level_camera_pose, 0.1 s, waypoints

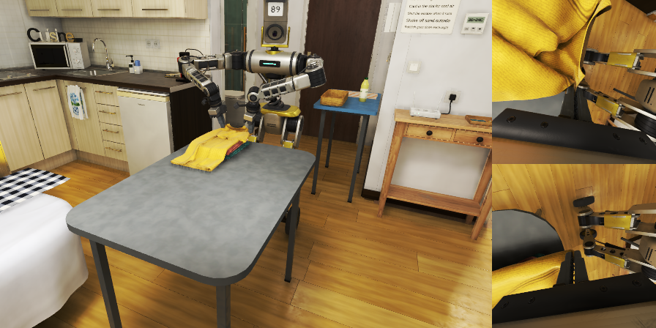R -115 481 1578, 27 94 18, 37 -28 88, 4. L 35 482 1500, -4 95 31, 41 -27 87, 4. Base. Camera 545, 1 41 91, 100 -2 0
R471620645527594518537472588004 L509621625496595531541473587004 B500500500

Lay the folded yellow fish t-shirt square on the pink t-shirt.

R471621645524597510539481590006 L509621625490597522541484590005
